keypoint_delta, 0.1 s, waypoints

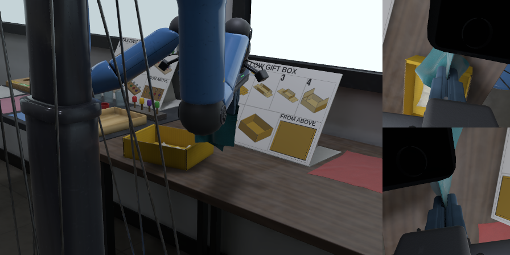R 114 355 1365, -1 96 28, 50 -24 83, 6. L 37 355 1410, 26 96 12, -50 24 -83, 3. Base. Camera 553, 0 29 96, 100 -1 0

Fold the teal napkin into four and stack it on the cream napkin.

R457499539494502489499502497 L457499538494502491499502498 B500500500
